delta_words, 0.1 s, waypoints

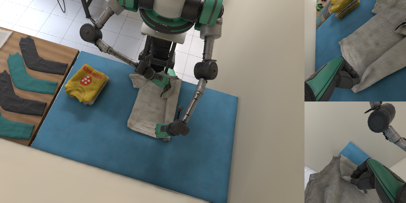R 174 996 476, 30 95 -9, 91 -31 -28, 0, tips 14 40 125, 21 53 126, 4 52 126, -12 47 121, -28 49 109. L 162 997 195, 29 95 -6, 93 -30 -19, 0, tips 13 -37 126, 18 -49 125, 3 -48 125, -13 -47 121, -28 -49 110. Base. Camera 1031, 8 93 35, 100 -9 0

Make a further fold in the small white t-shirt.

R left 3 up 1 away 1 tipaway 0t502523490i499485494m501493497r500500500l500500500 L left 5 away 1 tipaway 0t505474490i502512495m501505498r500500500l500499500 B500500500
